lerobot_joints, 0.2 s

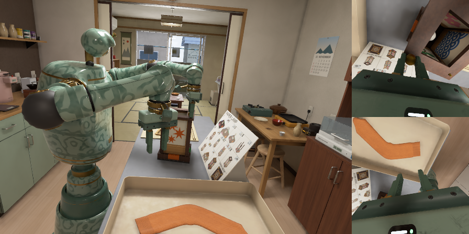R joints 117 75 -95 105 -127 129 43, 419 -418 1120, 0 0 -100, -86 -51 0, 40. L joints 116 -4 -109 48 -97 108 -161, 566 -9 1118, 0 0 -100, -9 100 0, 24. Torso joints 345. Base. Camera 444 -992 1405, 5 95 -30, 100 -2 7
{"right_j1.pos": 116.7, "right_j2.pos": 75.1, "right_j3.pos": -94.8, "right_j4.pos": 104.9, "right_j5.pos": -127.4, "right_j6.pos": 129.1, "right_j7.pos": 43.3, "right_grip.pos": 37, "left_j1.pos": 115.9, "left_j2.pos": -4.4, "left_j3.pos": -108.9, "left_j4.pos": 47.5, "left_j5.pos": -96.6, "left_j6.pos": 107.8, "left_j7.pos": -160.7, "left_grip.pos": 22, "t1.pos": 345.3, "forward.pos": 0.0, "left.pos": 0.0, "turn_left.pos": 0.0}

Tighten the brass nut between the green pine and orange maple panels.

{"right_j1.pos": 116.7, "right_j2.pos": 75.1, "right_j3.pos": -94.8, "right_j4.pos": 104.8, "right_j5.pos": -127.4, "right_j6.pos": 129.1, "right_j7.pos": 43.2, "right_grip.pos": 37, "left_j1.pos": 115.7, "left_j2.pos": -4.0, "left_j3.pos": -108.5, "left_j4.pos": 47.9, "left_j5.pos": -96.4, "left_j6.pos": 107.3, "left_j7.pos": -160.4, "left_grip.pos": 36, "t1.pos": 345.2, "forward.pos": 0.0, "left.pos": 0.0, "turn_left.pos": 0.0}
